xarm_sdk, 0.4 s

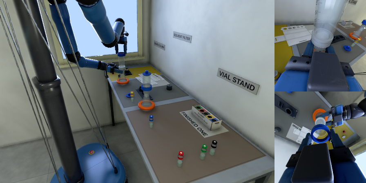R 493 201 1082, 0 0 -100, -49 87 0, 66. L 493 202 922, 61 -78 -18, -79 -62 0, 41. Base. Camera -238 -962 1419, 54 71 -46, 79 -61 -2
right.set_servo_cartesian([492.7, 201.5, 1081.7, 179.9, -0.1, -150.7])
right.set_gripper_position(593)
left.set_servo_cartesian([493.1, 201.9, 921.8, 179.4, -79.9, -51.3])
left.set_gripper_position(372)
base.move(0.0, 0.0, 0.0)

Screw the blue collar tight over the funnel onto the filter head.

right.set_servo_cartesian([492.0, 200.8, 1062.7, 179.9, -0.1, -150.7])
right.set_gripper_position(504)
left.set_servo_cartesian([492.6, 201.7, 922.5, 179.2, -80.1, -51.3])
left.set_gripper_position(296)
base.move(0.1, 0.0, 0.0)
